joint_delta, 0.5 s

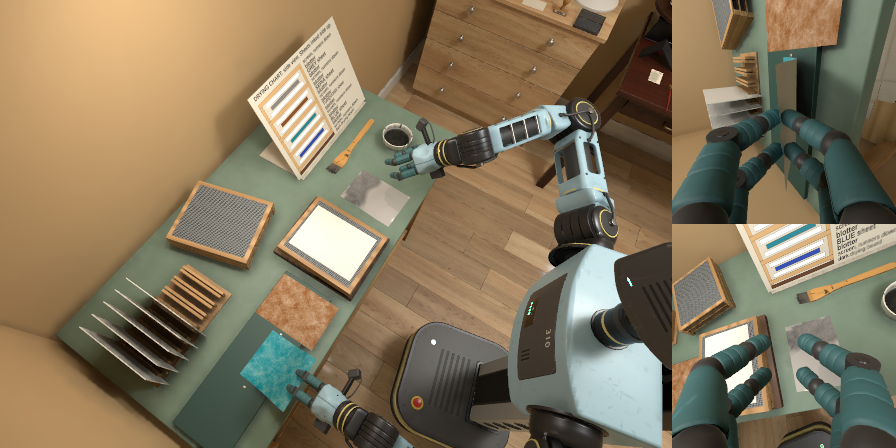R joints 116 80 -100 129 -111 75 -8, 503 -299 1051, 67 -5 -74, -38 -88 -28, 24, tips 18 -20 131, 19 20 131, -19 20 131, -19 -20 131. L joints 0 23 5 129 28 -70 0, 535 261 920, 82 -18 -54, -53 12 -84, 0, tips 18 5 133, 19 -10 133, -19 -8 132, -19 8 133. Torso joints 643. Base. Camera 465 309 1853, 13 -43 -89, -93 -37 4

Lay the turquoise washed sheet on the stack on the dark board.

R501501500501501500500501t500500500i500500500m500500499r500500500 L889522392338547202568500t500494497i500508497m500506498r500493498 B500500500
